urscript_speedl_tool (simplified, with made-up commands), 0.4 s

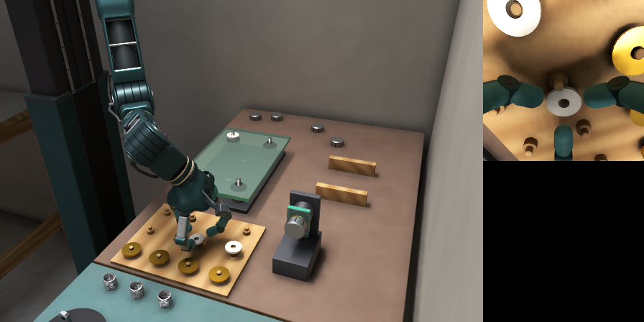R -112 596 705, 0 100 0, -97 0 -22, 40, tips 0 -29 137, 25 14 136, -25 14 137. Base. Camera 619, -2 51 86, 100 3 0

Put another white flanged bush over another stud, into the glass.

speedl(in_tool([0.001, 0.000, 0.017, 0.00, 0.00, 0.00]), a=5)
rq_move(209)
set_thumb([0.000, 0.010, 0.000])
set_index([-0.013, -0.007, 0.000])
set_middle([0.014, -0.008, 0.000])
set_base([0.000, 0.000, 0.000])
